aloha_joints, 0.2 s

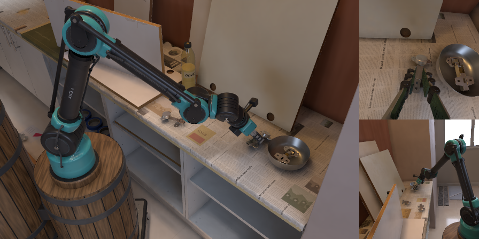R joints 7 23 130 24 62 -43, 913 -33 37, 51 30 -81, 51 -86 0, 17. Camera 658 -959 948, -2 75 -66, 100 0 -4
[0.118, 0.402, 2.270, 0.413, 1.083, -0.754, 0.15]

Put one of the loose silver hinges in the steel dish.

[0.112, 0.341, 2.173, 0.411, 1.079, -0.749, 0.00]
